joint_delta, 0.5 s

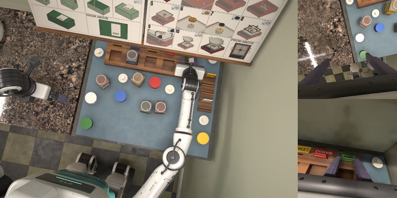R joints 92 27 -108 33 107 -35 -2, 822 -340 76, 73 7 -68, 10 -99 0, 43. L joints 116 34 -81 87 -67 114 -120, 440 175 279, 0 0 -100, 0 -100 0, 128. Torso joints 371. Base. Camera 401 -239 1158, 15 3 -99, 26 -96 1

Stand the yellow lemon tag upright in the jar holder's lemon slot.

R500500501499500500499512 B500500500
